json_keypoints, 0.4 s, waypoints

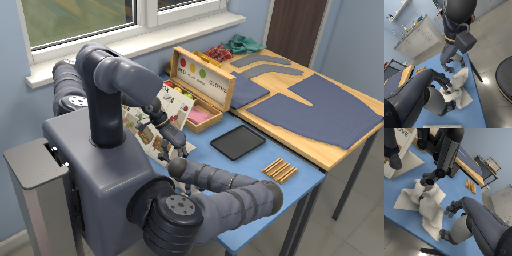R 424 92 48, 2 0 -100, 99 12 2, 36, tips 15 21 124, 24 72 125, 6 73 125, -10 40 66, -22 39 59. L 413 219 122, 0 0 -100, -42 91 0, 32, tips 15 -23 124, 24 -71 126, 7 -71 126, -10 -40 66, -21 -39 60. Base. Camera -243 -606 1061, 53 60 -60, 78 -63 7
{"right": {"points": [421.2, 91.7, 168.0, 395.9, 88.8, 47.5, 451.7, 95.3, 48.7], "thumb": [14.9, 21.3, 124.2], "index": [23.6, 72.4, 125.4], "middle": [6.2, 72.8, 125.5], "ring": [-9.6, 40.1, 65.7], "little": [-21.6, 39.1, 59.3]}, "left": {"points": [412.9, 219.4, 241.7, 402.2, 243.1, 121.7, 424.4, 195.6, 121.8], "thumb": [14.6, -23.4, 124.2], "index": [23.5, -70.9, 125.5], "middle": [6.6, -70.8, 125.5], "ring": [-9.8, -40.4, 65.9], "little": [-21.5, -39.1, 59.6]}, "base": [0.0, 0.0, 0.000]}

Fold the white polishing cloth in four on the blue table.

{"right": {"points": [415.6, 107.0, 161.9, 391.6, 104.5, 41.1, 446.9, 110.5, 42.8], "thumb": [14.7, 21.8, 124.2], "index": [24.3, 73.2, 125.4], "middle": [6.0, 72.0, 125.4], "ring": [-9.7, 40.0, 65.5], "little": [-21.6, 39.0, 59.2]}, "left": {"points": [412.4, 224.4, 247.9, 401.7, 248.1, 127.8, 424.0, 200.5, 127.9], "thumb": [14.7, -23.2, 124.2], "index": [23.5, -71.2, 125.5], "middle": [6.5, -70.4, 125.5], "ring": [-9.9, -40.5, 65.7], "little": [-21.5, -39.1, 59.5]}}
